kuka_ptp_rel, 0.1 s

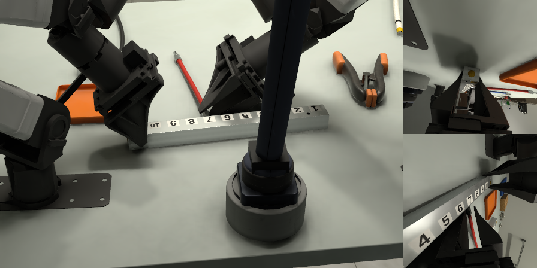R joints 47 16 137 -17 50 55, 211 60 22, -10 83 -55, -10 54 83, 18. L joints 33 -45 160 38 62 -42, 165 166 17, 8 -62 -78, 99 13 0, 30. Camera -638 103 578, 82 -3 -58, -4 -100 -1

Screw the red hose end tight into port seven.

R: PTP_REL {A1 1.64, A2 -0.40, A3 -5.28, A4 11.26, A5 4.36, A6 -1.91}
R: GRIP(0.5)
L: GRIP(19.9)
